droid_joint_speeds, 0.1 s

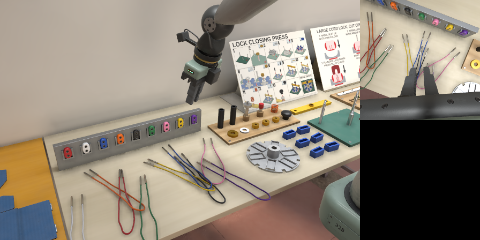R joints 51 13 -12 115 3 35 0, 276 -438 239, 13 -27 -95, -90 -44 0, 13. Torso joints 529. Camera 663 232 606, -40 -77 -49, -89 46 0

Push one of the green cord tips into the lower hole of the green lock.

[-0.70, 0.16, -0.32, 0.02, -0.53, -0.27, 1.54, 0.89, 0.000]
